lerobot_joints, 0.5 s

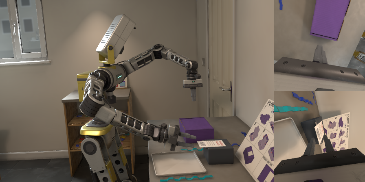R joints 62 73 -99 105 -49 -29 41, 539 -329 90, 95 20 -25, 25 5 97, 30. L joints 119 30 -131 83 -52 61 139, 525 157 181, 5 -20 -98, -97 -24 0, 0. Torso joints 460. Base. Camera 613 -1615 565, -24 96 -18, 97 23 -6
{"right_j1.pos": 61.6, "right_j2.pos": 73.4, "right_j3.pos": -98.7, "right_j4.pos": 104.8, "right_j5.pos": -49.4, "right_j6.pos": -29.2, "right_j7.pos": 40.9, "right_grip.pos": 27, "left_j1.pos": 119.0, "left_j2.pos": 29.8, "left_j3.pos": -130.9, "left_j4.pos": 82.7, "left_j5.pos": -52.1, "left_j6.pos": 61.2, "left_j7.pos": 138.9, "left_grip.pos": 0, "t1.pos": 460.4, "forward.pos": 0.0, "left.pos": 0.0, "turn_left.pos": 0.0}

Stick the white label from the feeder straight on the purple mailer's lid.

{"right_j1.pos": 61.3, "right_j2.pos": 67.1, "right_j3.pos": -97.2, "right_j4.pos": 97.2, "right_j5.pos": -50.0, "right_j6.pos": -28.2, "right_j7.pos": 42.1, "right_grip.pos": 27, "left_j1.pos": 119.1, "left_j2.pos": 29.8, "left_j3.pos": -130.9, "left_j4.pos": 82.8, "left_j5.pos": -52.1, "left_j6.pos": 61.2, "left_j7.pos": 139.0, "left_grip.pos": 0, "t1.pos": 460.1, "forward.pos": -0.1, "left.pos": 0.2, "turn_left.pos": 0.0}
